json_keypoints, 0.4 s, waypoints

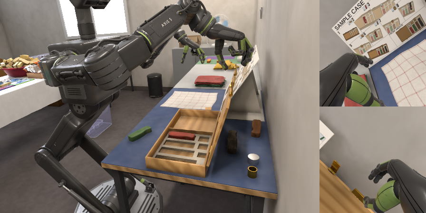R 604 -59 293, 20 6 -98, 95 24 21, 40, tips 15 19 124, 24 74 126, 6 74 125, -10 40 66, -22 39 60. L 351 463 198, 0 0 -100, -100 0 0, 96, tips 15 12 123, 23 -106 124, 6 -106 125, -10 -40 67, -21 -39 60. Base. Camera 634 -781 446, -35 86 -37, 93 35 -9
{"right": {"points": [579.6, -65.4, 410.1, 575.4, -66.0, 286.5, 632.1, -51.4, 299.0], "thumb": [14.9, 19.2, 124.0], "index": [23.8, 74.3, 125.6], "middle": [5.9, 74.0, 125.3], "ring": [-10.1, 39.9, 66.0], "little": [-21.6, 38.8, 59.8]}, "left": {"points": [351.5, 463.7, 317.6, 293.2, 463.5, 197.7, 409.2, 463.4, 197.5], "thumb": [15.1, 12.3, 123.0], "index": [23.2, -105.5, 124.3], "middle": [5.9, -106.2, 125.3], "ring": [-10.1, -40.3, 66.7], "little": [-21.1, -38.9, 59.7]}, "base": [0.0, 0.0, 0.000]}

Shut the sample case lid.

{"right": {"points": [577.9, -66.2, 360.5, 575.0, -66.5, 237.1, 630.0, -52.3, 249.5], "thumb": [15.0, 21.1, 124.0], "index": [23.8, 71.2, 125.6], "middle": [5.9, 71.5, 125.3], "ring": [-10.2, 39.9, 65.9], "little": [-21.2, 39.3, 59.5]}, "left": {"points": [351.2, 463.5, 317.8, 293.1, 463.3, 197.8, 409.1, 463.2, 197.7], "thumb": [15.0, 12.0, 123.1], "index": [23.1, -105.6, 124.2], "ring": [-10.1, -40.4, 66.4], "little": [-20.8, -38.9, 59.7]}, "base": [0.0, -0.1, 0.000]}
